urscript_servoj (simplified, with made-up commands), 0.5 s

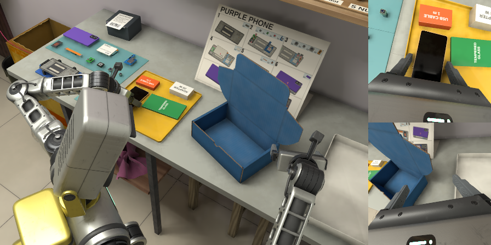R joints 95 42 -63 75 -80 66 -15, 614 -159 167, 54 62 -56, 75 -66 0, 110. L joints 93 103 -71 139 -105 87 59, 339 417 20, 51 25 -82, 43 -90 0, 83. Torso joints 176. Base. Camera 25 -558 973, 34 59 -73, 87 -49 1
right: servoj([1.6565, 0.7335, -1.0935, 1.3156, -1.3980, 1.1564, -0.2625])
right: rq_move(0)
left: servoj([1.6197, 1.8059, -1.2461, 2.4187, -1.8306, 1.5240, 1.0381])
left: rq_move(61)
set_torso([0.176])
set_base([0.000, 0.000, 0.0000])

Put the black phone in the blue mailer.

left: rq_move(105)
set_base([0.000, 0.000, -0.0002])
